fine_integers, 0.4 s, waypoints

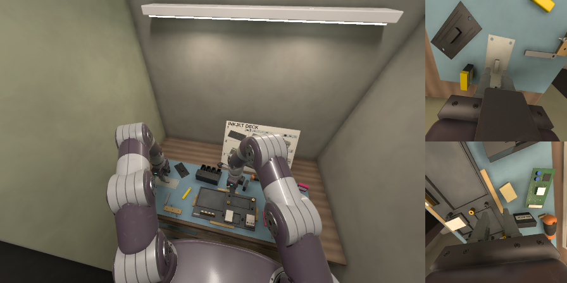R 455 -19 80, -2 -5 -100, 96 -29 0, 31. L 460 377 65, 0 -1 -100, -100 6 0, 26. Base. Camera 25 17 842, 70 13 -70, 18 -98 0
45512,-1865,8048,24976,18586,-678,3132,46038,37728,6500,21495,-22850,50,2597,0,0,0

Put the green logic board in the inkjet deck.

56884,-2588,7978,26475,15620,-839,3132,46005,37730,6500,21494,-22846,45,2597,5,-2,0
